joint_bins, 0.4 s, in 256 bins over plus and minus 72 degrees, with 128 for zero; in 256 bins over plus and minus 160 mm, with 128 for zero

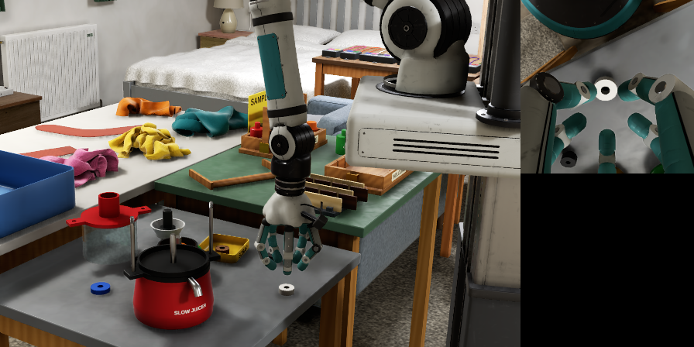R joints 29 57 136 0 -14 -20, 289 -125 70, 0 0 -100, 99 -15 0, 44, tips 0 -30 146, 29 -10 146, 18 24 147, -18 24 147, -28 -10 147. Torso joints 839. Base. Camera 100 1291 712, 16 -94 -31, -98 -18 3

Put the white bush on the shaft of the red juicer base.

128 131 126 128 127 128 70 128 128 128 128 128 128 128 128 128 128 128 128 128 128 128 128 128 128 128
